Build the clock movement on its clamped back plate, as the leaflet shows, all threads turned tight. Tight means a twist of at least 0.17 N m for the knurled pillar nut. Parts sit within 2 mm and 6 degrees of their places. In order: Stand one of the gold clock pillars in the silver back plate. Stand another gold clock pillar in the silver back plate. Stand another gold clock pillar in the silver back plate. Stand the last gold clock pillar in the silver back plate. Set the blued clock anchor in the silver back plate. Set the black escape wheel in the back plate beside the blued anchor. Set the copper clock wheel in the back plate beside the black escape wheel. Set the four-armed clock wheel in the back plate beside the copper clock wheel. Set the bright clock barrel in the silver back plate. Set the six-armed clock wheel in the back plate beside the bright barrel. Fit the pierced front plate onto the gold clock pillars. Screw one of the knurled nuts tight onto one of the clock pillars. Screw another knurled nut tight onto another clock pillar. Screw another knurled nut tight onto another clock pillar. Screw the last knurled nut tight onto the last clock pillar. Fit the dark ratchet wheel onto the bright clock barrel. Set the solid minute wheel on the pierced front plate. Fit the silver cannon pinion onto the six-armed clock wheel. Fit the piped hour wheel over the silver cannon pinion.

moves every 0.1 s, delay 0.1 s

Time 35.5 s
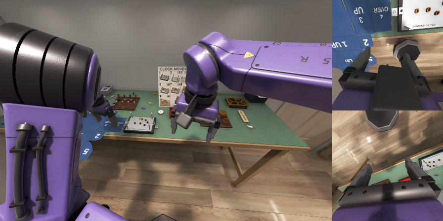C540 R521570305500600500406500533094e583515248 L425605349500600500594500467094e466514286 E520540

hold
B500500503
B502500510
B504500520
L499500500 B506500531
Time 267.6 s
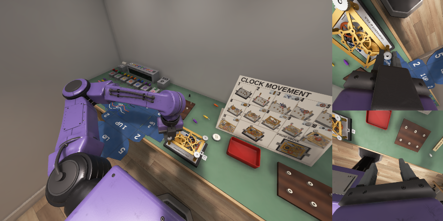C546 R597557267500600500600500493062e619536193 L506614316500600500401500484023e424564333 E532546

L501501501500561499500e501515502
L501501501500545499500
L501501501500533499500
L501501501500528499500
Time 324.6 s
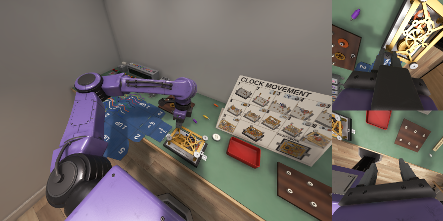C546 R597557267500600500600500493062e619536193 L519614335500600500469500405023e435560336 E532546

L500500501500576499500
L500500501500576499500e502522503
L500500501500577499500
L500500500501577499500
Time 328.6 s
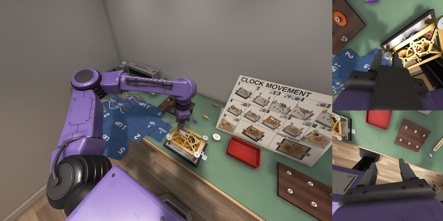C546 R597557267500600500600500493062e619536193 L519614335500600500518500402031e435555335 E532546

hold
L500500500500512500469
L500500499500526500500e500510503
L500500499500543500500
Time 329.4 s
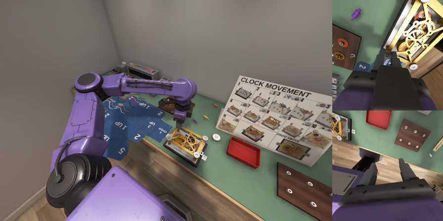C546 R597558267500600500600500493062e619536193 L519614335500600500461500408023e435559336 E532546

L500500500500565500500
L500500500500565500500e502518503
L500500500500563500500
L500500500500557500500
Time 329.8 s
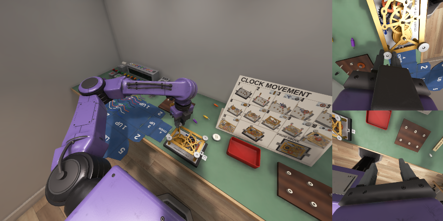C546 R597557267500600500600500493062e619536193 L519614335500600500409500459023e435564337 E532546

L500500500500548500500
L500500500500541500500e501510501
L500500500500536500500
L500500500500534500500
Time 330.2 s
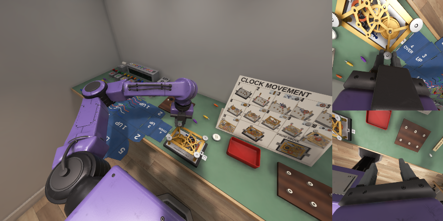C546 R597557267500600500600500493062e619536193 L519614335500600500401500517023e436568338 E532546

L500500500500533500500e502510501
L500500500500533500500
L500500500500533500500
L500500500500533500500
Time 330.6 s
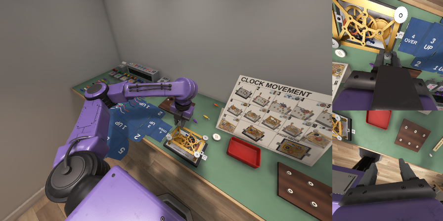C546 R597557267500600500600500493062e619536193 L519614335500600500415500553023e436571338 E532546

L500500500500533500500e501509501
L500500500500533500500
L500500500500496500500
hold
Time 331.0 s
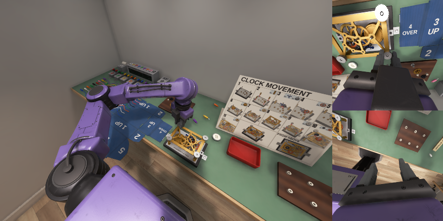C546 R597557267500600500600500493062e619536193 L519614335500600500441500580023e436574338 E532546

hold
hold
hold
L500500500500501500500
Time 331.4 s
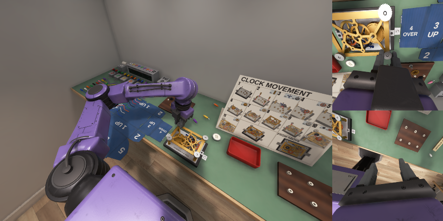C546 R597557267500600500600500493062e619536193 L519614335500600500432500573023e436572338 E532546

L500500500500504500500
hold
L500500500500504500500
hold
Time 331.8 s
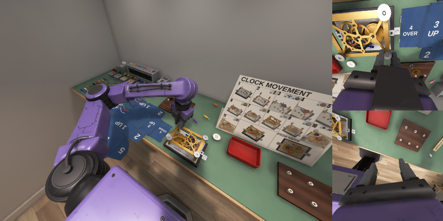C546 R597557267500600500600500493062e619536193 L519614335500600500434500575023e436572338 E532546

hold
hold
L500500500500506500500
L500500500500511500500
L500500500500511500500
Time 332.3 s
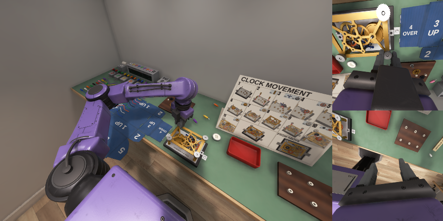C546 R597557267500600500600500493062e619536193 L519614335500600500435500576023e436572338 E532546

hold
hold
hold
hold
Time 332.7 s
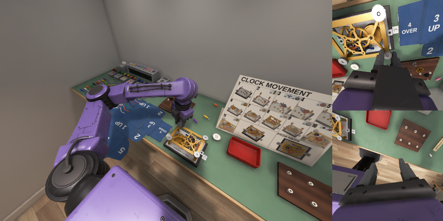C546 R597557267500600500600500493062e619536193 L519614335500600500442500582023e436573338 E532546

L500500500500501500510
L500499500500501500507
hold
hold
hold
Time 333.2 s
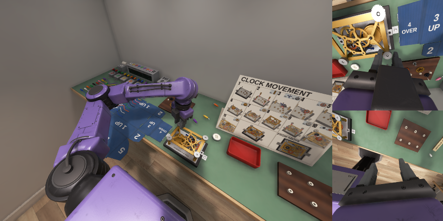C546 R597557267500600500600500493062e619536193 L519614335500600500443500582030e436573338 E532546

hold
L499498500
L499494500
L500488500e500496500
L500481500e502492500
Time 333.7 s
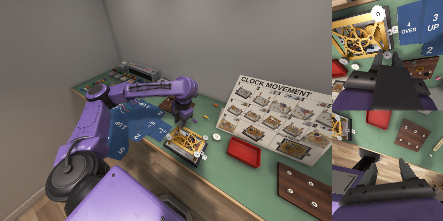C546 R597557267500600500600500493062e619536193 L519613335500600500443500582030e436572338 E532546

L500476504e502489500
L499472511e502488500
L498475521500498500500
L496480533500497500500
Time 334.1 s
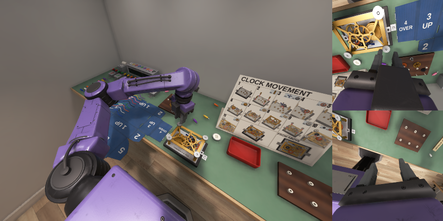C546 R597557267500600500600500493062e619536193 L519605337500600500443500582030e437569338 E532546

L495490547500496500500
L493500559500495500500
L492511569500494500500
L491519576501494500500e509518503
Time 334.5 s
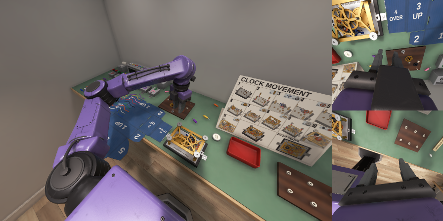C546 R597557267500600500600500493062e619536193 L517602353500600499439500579030e437568338 E532546

L491525579501494500492
L491530580501494500500
L491532577501493500500
L492533572501494500500
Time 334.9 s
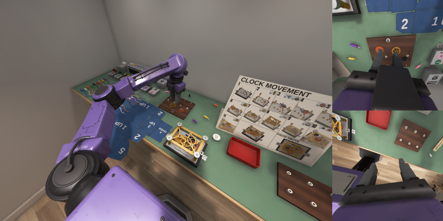C546 R597557267500600500600500493062e619536193 L514610379500600499434501575030e442574339 E532546

L493530562501495500500
L494527551501496500500e533511500
L495522539502497500500
L497517527502498500500
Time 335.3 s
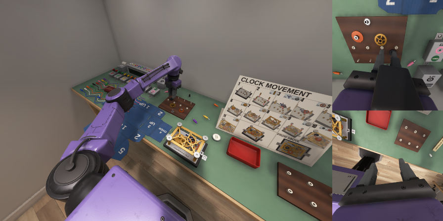C546 R597557267500600500600500493062e619536193 L511619399500600498429501571022e453577340 E532546

L499510517
L500505508
hold
hold
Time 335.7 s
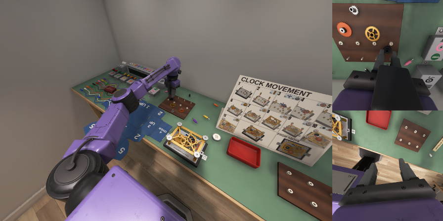C546 R597557267500600500600500493062e619536193 L511622404500600500428500570022e459578340 E532546

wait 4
L500501500
L500502500
L500504500
L500506499
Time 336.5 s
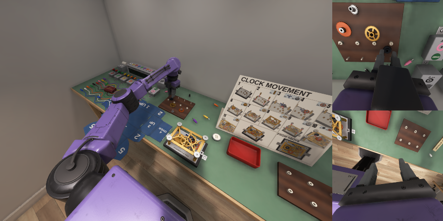C546 R597557267500600500600500493062e619536193 L511623405500600500428500570022e459578340 E532546

L500509499
L500511499
L500511500
L500510500
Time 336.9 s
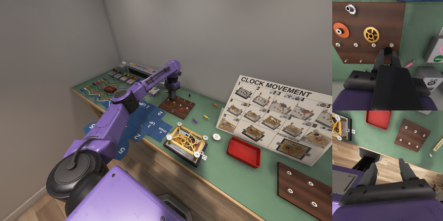C546 R597557267500600500600500493062e619536193 L511625404500600500428500570022e458579340 E532546

L500508500
L500506500
hold
hold
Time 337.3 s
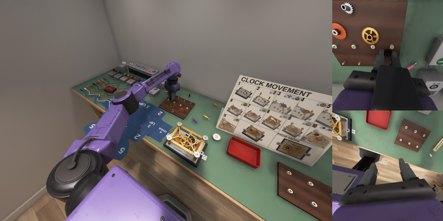C546 R597557267500600500600500493062e619536193 L511628404500600500428500570022e458580340 E532546

hold
L500500499500499500478
hold
hold
hold
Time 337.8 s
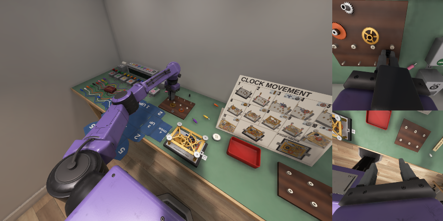C546 R597557267500600500600500493062e619536193 L511629404500600500428500569012e458581340 E532546

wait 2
L500497500
L500493500
L500486500
L500479497
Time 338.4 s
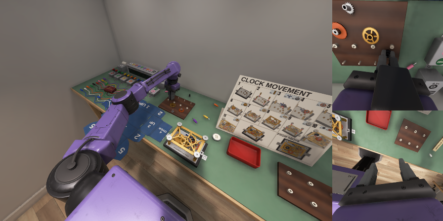C546 R597557267500600500600500493062e619536193 L511628404500600500428500569012e458580340 E532546

L501472491e494492501
L501468483e487493501
L502464471
L503465460
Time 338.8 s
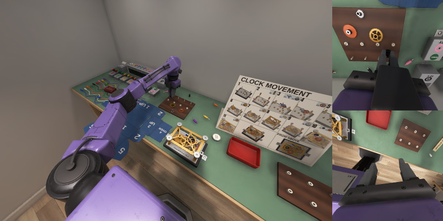C546 R597557267500600500600500493062e619536193 L511619401500600501428500569012e456578340 E532546

L504468447
L505474436
L506481427
L506488422e472493496
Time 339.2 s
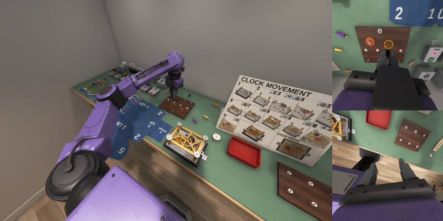C546 R597557267500600500600500493062e619536193 L513608384500600502428499569012e445574340 E532546

L506495419
L506499419
L506503418
L506505419
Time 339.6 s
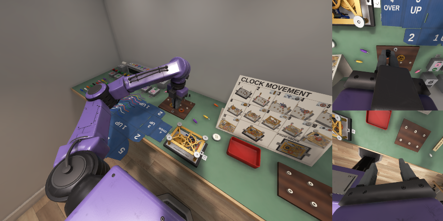C546 R597557267500600500600500493062e619536193 L515606358500600501428499569012e437572338 E532546

L506506422498500500500e497496499
L505506428e503499501
L504506439
L504505450
